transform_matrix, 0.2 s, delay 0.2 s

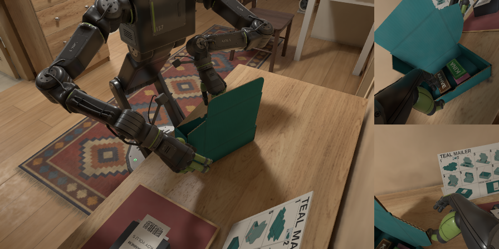R 596 -268 148, 7 70 -71, 100 -9 1, 51, tips 15 14 124, 24 79 125, 6 80 125, -10 41 66, -22 39 59. L 402 -43 106, 0 0 -100, -100 9 0, 30, tips 15 -25 125, 24 -69 126, 6 -69 125, -10 -40 66, -22 -39 59. Base. Camera 997 -627 752, -59 46 -67, 64 77 -3
right matrix: 0.053 0.996 0.068 0.596 0.707 -0.086 0.702 -0.268 0.706 0.010 -0.709 0.148; gripper: 0.051; thumb: 0.015 0.014 0.124; index: 0.024 0.079 0.125; middle: 0.006 0.080 0.125; ring: -0.010 0.041 0.066; little: -0.022 0.039 0.059
left matrix: -0.088 -0.996 -0.002 0.402 -0.996 0.088 -0.003 -0.043 0.003 0.002 -1.000 0.106; gripper: 0.030; thumb: 0.015 -0.025 0.125; index: 0.024 -0.069 0.126; middle: 0.006 -0.069 0.125; ring: -0.010 -0.040 0.066; little: -0.022 -0.039 0.059
base: 0.000 0.000 0.000

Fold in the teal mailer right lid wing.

right matrix: 0.054 0.996 0.067 0.596 0.707 -0.086 0.702 -0.267 0.705 0.010 -0.709 0.148
left matrix: -0.090 -0.996 0.000 0.403 -0.996 0.090 -0.006 -0.045 0.006 -0.001 -1.000 0.058; gripper: 0.029; middle: 0.006 -0.069 0.126; little: -0.021 -0.040 0.060
